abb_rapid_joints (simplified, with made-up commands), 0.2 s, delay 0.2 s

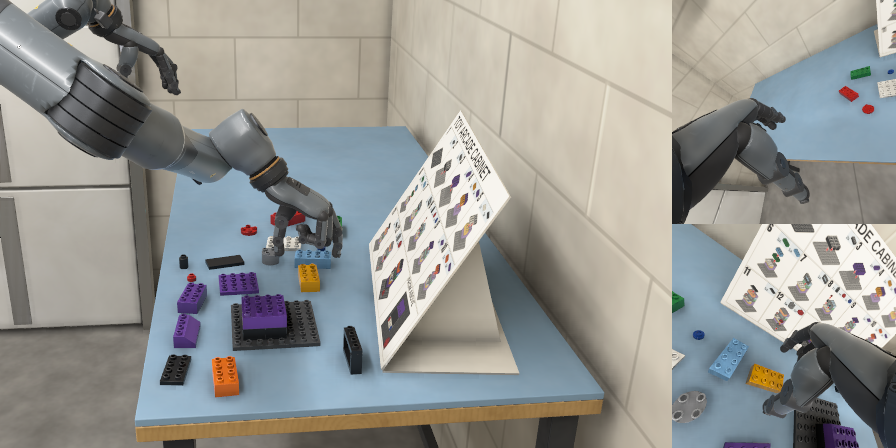R joints 32 56 -63 92 19 -69 103, 591 -331 64, 0 0 -100, 72 -70 0, 53, tips 16 -1 123, 28 93 125, 6 44 75, -13 40 66. L joints 17 23 -31 123 6 -94 41, 528 121 248, 0 0 -100, -100 0 0, 96, tips 17 13 122, 29 -106 123, 6 -107 125, -18 -107 121. Torso joints 794. Base. Camera -115 -1295 617, 57 72 -39, 79 -61 2
T_ROB_R: MoveAbsJ [31.6,56.0,-62.9,91.8,19.3,-68.6,103.5], v10, fine, tool0;
T_ROB_R: g_MoveTo 52.8;
T_ROB_R: Set_thumb [16.4,-1.0,123.2];
T_ROB_R: Set_index [27.8,93.0,125.1];
T_ROB_R: Set_middle [5.6,43.5,74.6];
T_ROB_R: Set_ring [-13.1,40.1,66.2];
T_ROB_L: MoveAbsJ [16.6,23.0,-30.5,123.0,5.7,-94.5,41.4], v10, fine, tool0;
T_ROB_L: g_MoveTo 96.0;
T_ROB_L: Set_thumb [16.9,12.6,122.0];
T_ROB_L: Set_index [29.1,-106.0,123.5];
T_ROB_L: Set_middle [5.6,-106.9,124.6];
T_ROB_L: Set_ring [-18.0,-107.0,121.0];
Set_torso [794.3];
Set_base [0.0,0.0,0.0];

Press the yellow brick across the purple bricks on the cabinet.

T_ROB_R: MoveAbsJ [31.3,55.1,-63.2,90.6,18.1,-68.3,104.4], v30, fine, tool0;
T_ROB_R: g_MoveTo 37.5;
T_ROB_R: Set_thumb [16.4,12.0,123.2];
T_ROB_R: Set_index [26.8,82.0,125.1];
T_ROB_R: Set_middle [5.6,43.5,74.7];
T_ROB_R: Set_ring [-13.3,40.4,65.7];
